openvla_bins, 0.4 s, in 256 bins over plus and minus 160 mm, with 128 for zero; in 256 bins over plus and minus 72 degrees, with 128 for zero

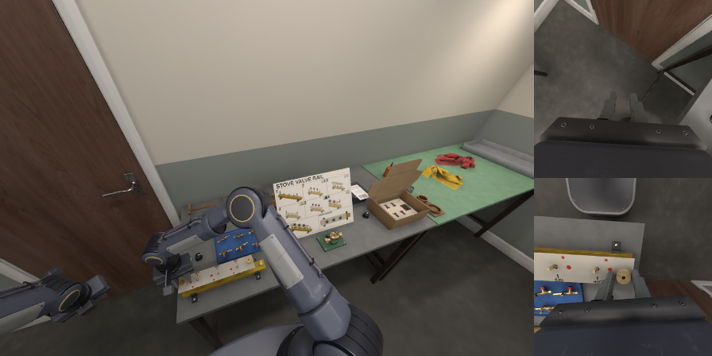R -309 376 651, 0 78 63, -89 29 -36, 32. L -553 392 576, -30 57 77, 64 -48 60, 24. Base. Head -20 39. Camera 798, 0 -78 -62

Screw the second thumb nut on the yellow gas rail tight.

128 128 127 128 101 106 56 128 128 128 128 128 128 55 128 128 128 128 128
